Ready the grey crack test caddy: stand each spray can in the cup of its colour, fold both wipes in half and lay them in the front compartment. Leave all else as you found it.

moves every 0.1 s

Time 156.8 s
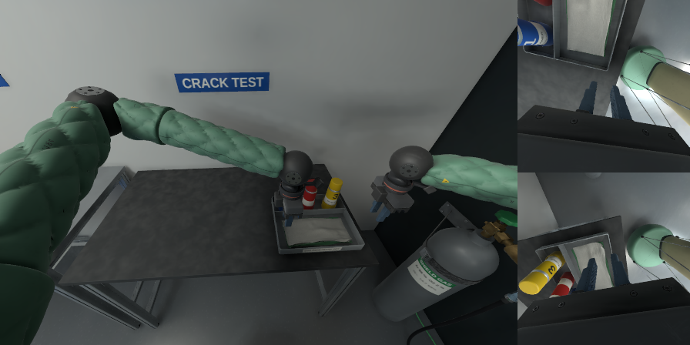C540 R597626343500600499506499400027e690560260 L522627339500600500506500400025e400543356

R497498499 L498498498
R497497499
hold
hold
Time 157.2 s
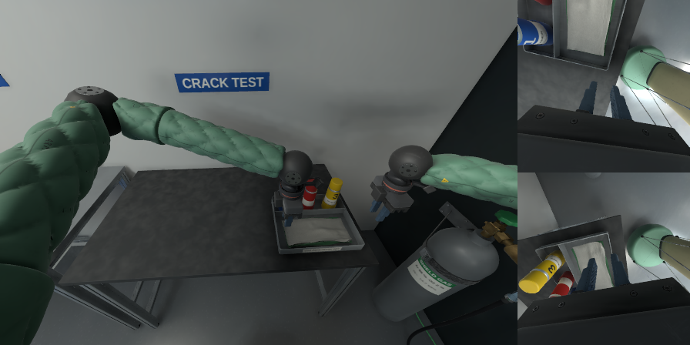C540 R596626343500600499506499400027e690560261 L521627338500600500506500400025e400543356

hold
hold
hold
hold
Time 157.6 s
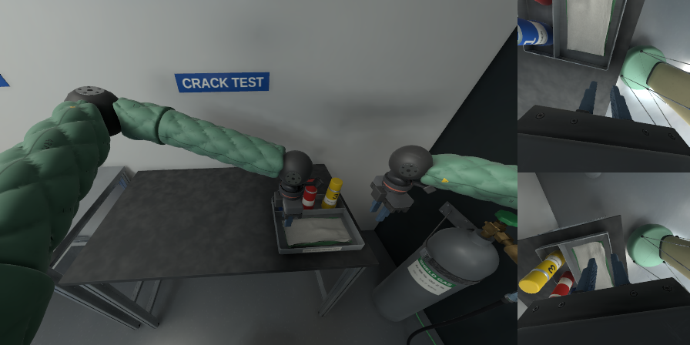C540 R596626343500600499506499400027e690560261 L521627338500600500506500400025e400543356

hold
hold
hold
hold
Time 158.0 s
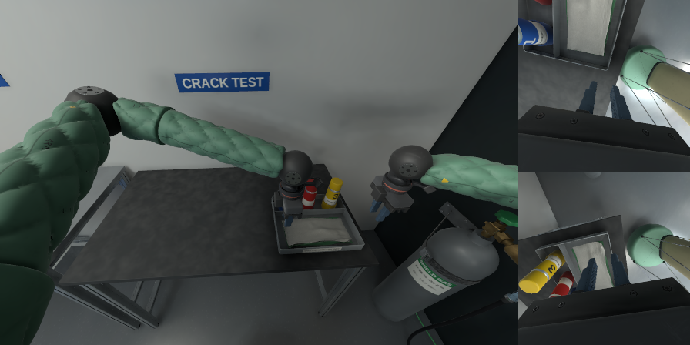C540 R596626343500600499506499400027e690560261 L521627338500600500506500400025e400543356

done
